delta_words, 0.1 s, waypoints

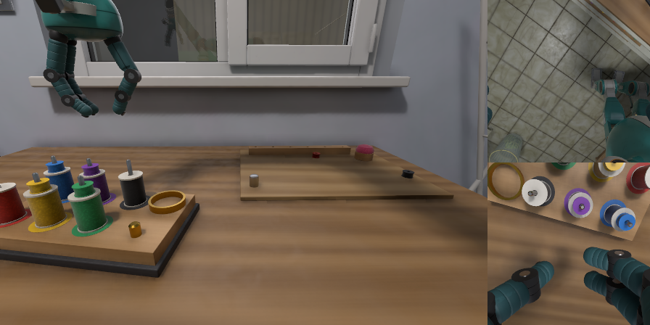R -214 29 338, -1 100 3, -98 0 -20, 24, tips 0 -21 146, 12 20 146, -12 20 147. L -467 -283 -79, 0 100 0, 83 0 56, 126, tips 0 75 145, 12 -74 147, -12 -74 147. Base. Head -34 20. Camera 197, 0 34 94, 100 0 0

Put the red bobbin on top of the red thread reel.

R right 50 down 2 away 29 tipaway 0 open 1i500499500m500500500 L right 1 up 1 tipaway 0 B500500500 E504499
